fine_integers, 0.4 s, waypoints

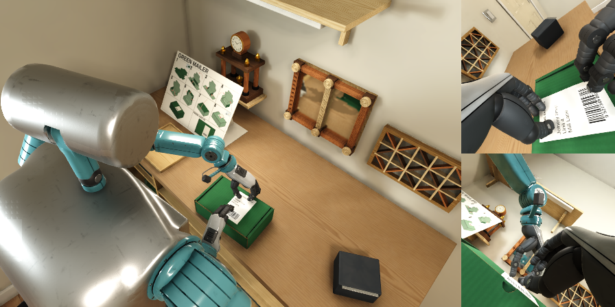R 350 -24 108, 87 17 -46, 45 10 89, 20, tips 16 29 124, 21 64 126, 4 64 125. L 456 -16 87, 1 -4 -100, -42 91 -4, 21, tips 20 -30 123, 21 -66 125, 4 -67 125. Base. Camera -79 -398 1000, 53 44 -73, 64 -77 0
35016,-2391,10773,14067,17267,10470,2020,1557,2909,12369,2078,6434,12560,385,6423,12539,45629,-1571,8750,-6703,30631,-672,2084,1963,-3026,12288,2106,-6556,12489,445,-6664,12478,0,0,0

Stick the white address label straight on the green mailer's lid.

33415,-6498,12291,13693,17616,10819,2036,1558,2910,12396,2075,6452,12564,387,6444,12547,45672,-1118,7742,-6710,30616,-534,2636,1542,-2640,12377,2136,-6686,12542,423,-6794,12520,15,2,0
